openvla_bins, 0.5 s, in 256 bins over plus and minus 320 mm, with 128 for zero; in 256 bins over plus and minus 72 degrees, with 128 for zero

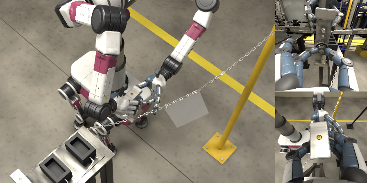R -23 33 1561, 52 -14 84, 77 51 -39, 34, tips 0 -28 144, 23 24 146, 0 24 146, -23 25 146. L 13 35 1636, -62 66 -42, -78 -49 38, 17, tips 0 20 144, 23 -80 144, 0 -15 144, -23 -79 145. Camera 1552, 4 -56 -83

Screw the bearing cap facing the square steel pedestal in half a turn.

128 128 128 128 128 128 39 128 128 128 128 128 128 128 128 128 128 128 128 128 128 128 105 153 112 43 128 141 135 128 128 128 128 111 139 128 128 128
